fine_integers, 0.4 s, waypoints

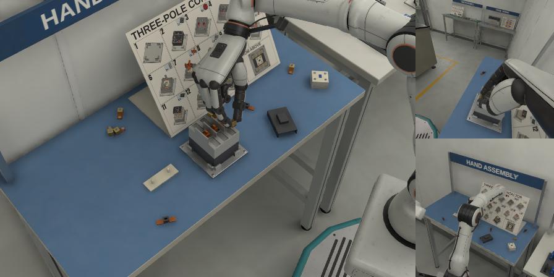R 554 68 136, -35 25 -90, 38 92 11, 0, tips 21 51 177, 22 83 178, 9 63 94, -15 59 84, -31 58 76. Base. Camera 230 835 1115, 28 -55 -79, -89 -45 0
55364,6826,13625,-4990,-26801,-2632,29,2100,5137,17677,2243,8268,17777,935,6325,9433,-1451,5908,8365,-3088,5760,7602,0,0,0

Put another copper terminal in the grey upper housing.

55332,6950,12170,-4964,-26691,-2771,0,2139,5641,17552,2263,7833,17655,925,6264,9479,-1439,5865,8404,-3003,5753,7629,1,-13,2
